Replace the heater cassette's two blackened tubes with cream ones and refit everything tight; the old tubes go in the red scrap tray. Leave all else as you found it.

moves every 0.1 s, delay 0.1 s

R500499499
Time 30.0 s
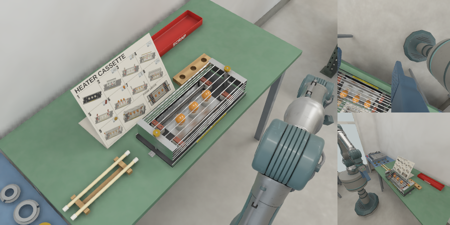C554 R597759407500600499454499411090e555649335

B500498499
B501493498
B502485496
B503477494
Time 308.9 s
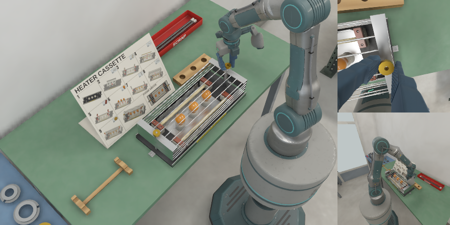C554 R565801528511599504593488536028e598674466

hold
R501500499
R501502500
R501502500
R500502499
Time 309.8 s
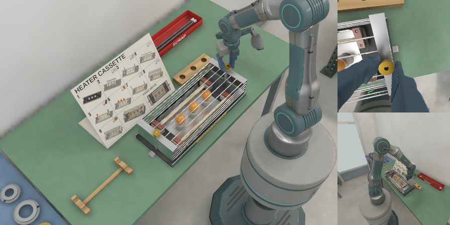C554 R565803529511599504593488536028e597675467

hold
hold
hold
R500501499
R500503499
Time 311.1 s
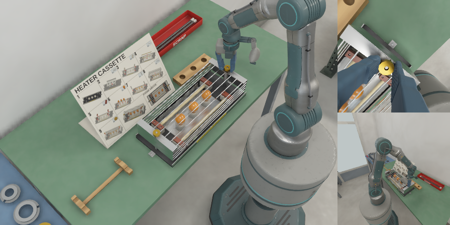C554 R565805526511599496591488461028e596676470

R494500494500564501500
R493500496500564500500
R492500498500564501500
R492500499500564501500
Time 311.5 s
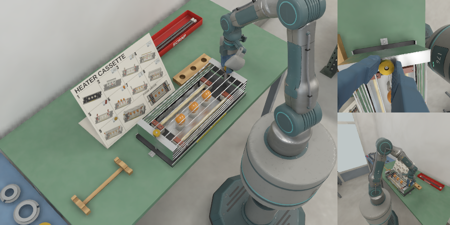C554 R562805523503599488516488402028e596676471

R493500501500563501500
R494500503500563501500
R495500505500564501500
R496500506500564501500
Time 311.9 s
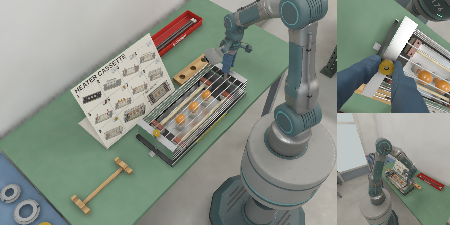C554 R559805524492599491434488426028e598675470

R498500507500564501500
R500500507500563501500
R502500507501562501500
R503500507501561501500
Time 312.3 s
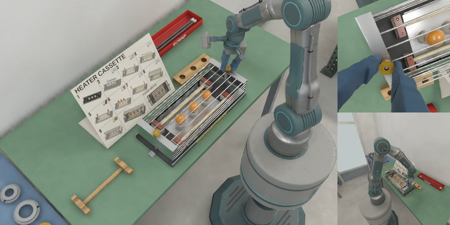C554 R558805527488599499401488494028e599674468

R505499506500560501500
R506499505500559501500
R507499503501558501500
R508500502501557500500
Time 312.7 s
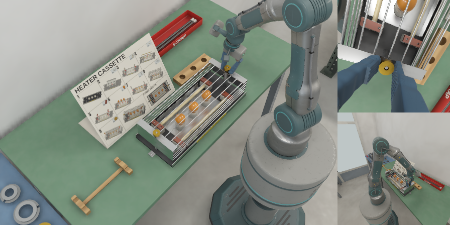C554 R559805530492599509437488577028e599674466

R509500501500558500500
R509500499500559500500
R509500497500561500500
R509500495500562500500
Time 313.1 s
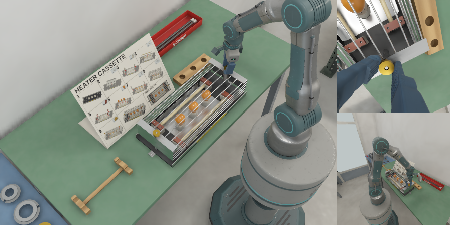C554 R562805531501599512513488598028e598674466

R508500495499552500500
R505500496499529500500
hold
hold
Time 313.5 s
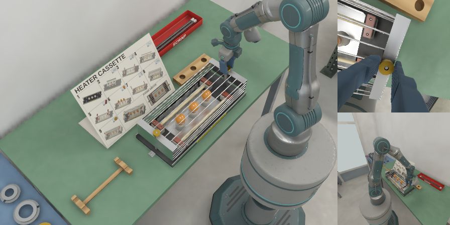C554 R564805530507599509565488575028e597674467

hold
R502499499499500500510
R502499500500496500500
R500498503500475499500
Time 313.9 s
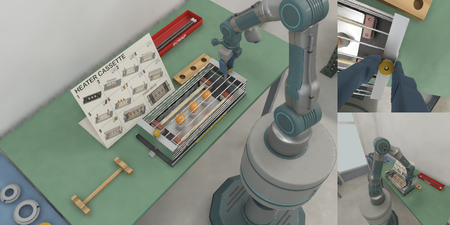C554 R564805530508599509565488575031e597675467

R495497505500453499500
R492497504500441500500
R491498502501440500500
R491498498501440500500
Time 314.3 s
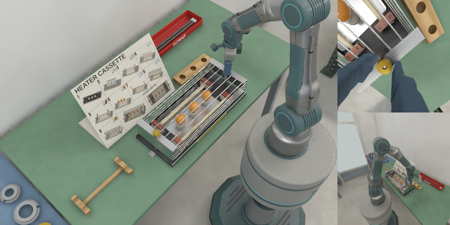C554 R562805532501599511507489599038e598674467

R490498496501440500500
R491499494500440501500
R493499493500440500500
R495499491500439500500
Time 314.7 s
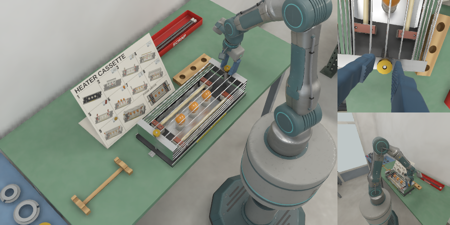C554 R558805531492599509431488571038e599674466

R496499490500438500500
R498499489500438500500
R500499489500437500500
R503499488499437500500
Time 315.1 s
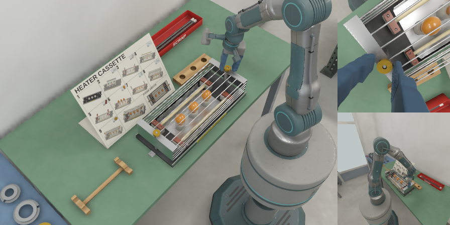C554 R557805527489599500401489493038e599674468

R505499489499437500500
R507499490499437500500
R509499492500437500500
R510499495500438500500
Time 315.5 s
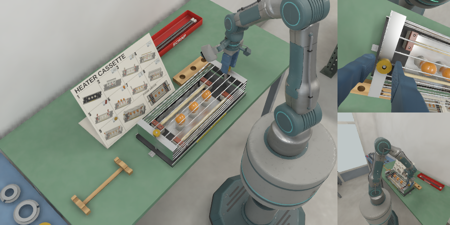C554 R559805523493599490443488418038e598675469

R511499497500438499500
R511499499500437499500
R511499501500437499500
R510499503500438499500
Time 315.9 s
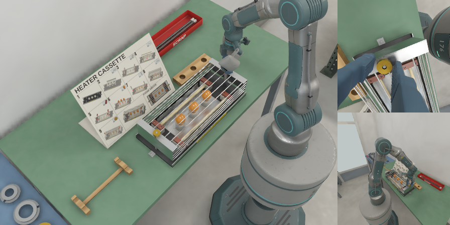C554 R563805522503599489528488405038e597675470

R509499505500438499500
R507499507500438499500
R505499509500437499500
R502500509501437500500
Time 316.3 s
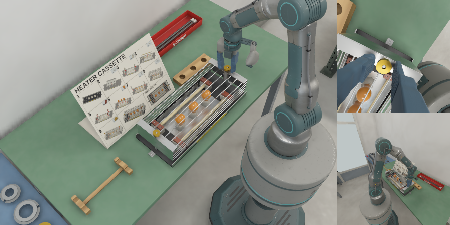C554 R566805525511599495591488460038e596675470

R500500509501438500481
R498500505501456500500
R496500502501480499500
R497500497500513500500
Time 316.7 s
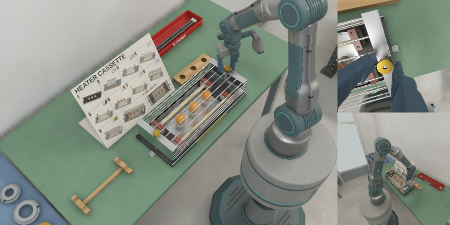C554 R566805528511599503594488531030e596675469

R500500494500541500500
R499500492500559500500
R498500492500564500500
R497500492500565501500
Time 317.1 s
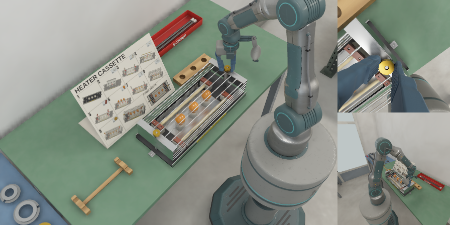C554 R565805526512599497596488476028e595676470

R495500493500564501500
R494500495500564501500
R494500496500564501500
R493500498500564501500
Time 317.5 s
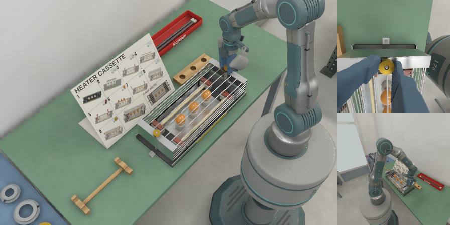C554 R563805524505599489542488410028e596676472

R493500500500564500500
R494500501500565500500
R494500503500565501500
R495500504500564501500
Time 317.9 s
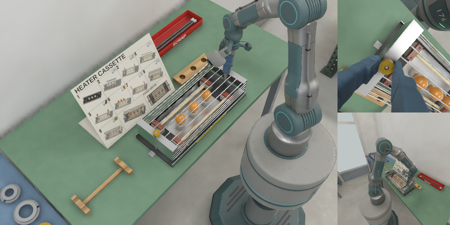C554 R560805524495599489457488411028e597676471

R497500505500564501500
R498499506500564501500
R500499506500564501500
R501499506500564501500
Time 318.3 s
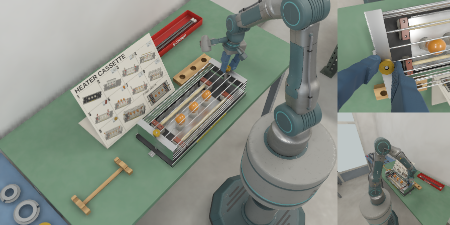C554 R558805527488599498402488487028e599675469

R503499506500562501500
R504499505500561501500
R506499504500561501500
R507499503500562501500
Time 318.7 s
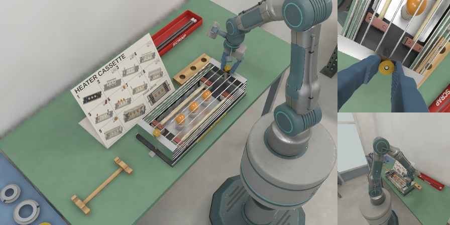C554 R559805530490599507419488558028e599674467

R507499502500561500500
R508500500500561500500
R508500499500561500500
R508500497500562500500
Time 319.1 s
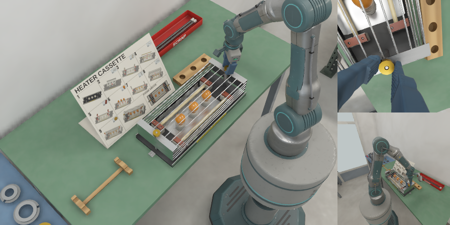C554 R561806531499599512490488599028e599674466

R507500496500563500500
R506499495500554501500
R504499497500532501500
hold
